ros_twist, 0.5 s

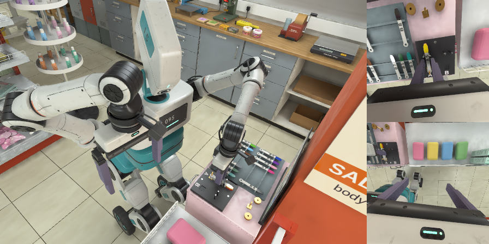R 336 -285 307, 0 0 -100, 0 -100 0, 128. L 407 39 32, 0 0 -100, 16 -99 0, 20. Base. Camera 645 -452 785, -51 54 -67, 69 72 6

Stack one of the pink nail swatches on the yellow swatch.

right_twist: {linear: {x: 0.000, y: 0.000, z: 0.000}, angular: {x: 0.00, y: 0.00, z: 0.00}}
right_gripper: {position: 0.128}
left_twist: {linear: {x: 0.009, y: 0.026, z: 0.058}, angular: {x: 0.00, y: 0.00, z: 0.00}}
left_gripper: {position: 0.020}
cmd_vel: {linear: {x: 0.000, y: 0.000}, angular: {z: 0.000}}
